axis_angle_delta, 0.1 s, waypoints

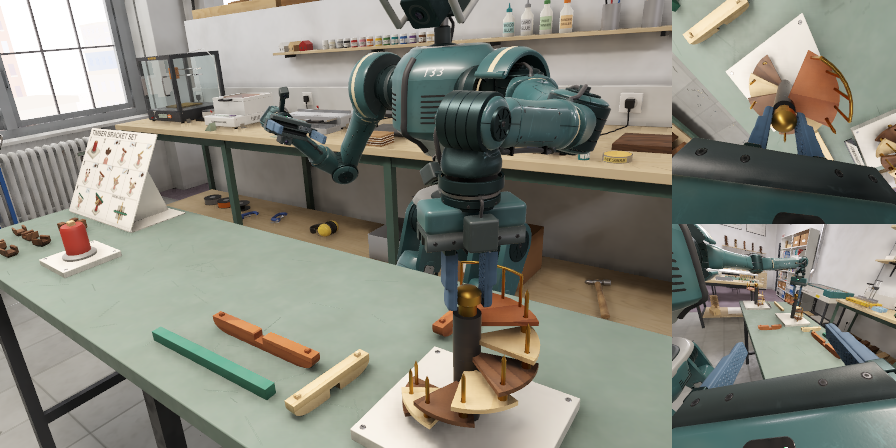R 325 -194 275, 17 98 -7, 92 -13 36, 110. L 544 523 193, 1 -1 -100, -86 50 -1, 31. Base. Camera 959 878 498, -52 -78 -35, -81 58 -8

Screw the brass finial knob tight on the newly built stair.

right position: 0.0 0.0 0.0
left position: 0.0 0.0 0.1; rotation: -0.39 -0.27 0.88 0.8; gripper: 4.6
base: 0.0 0.0 0.0
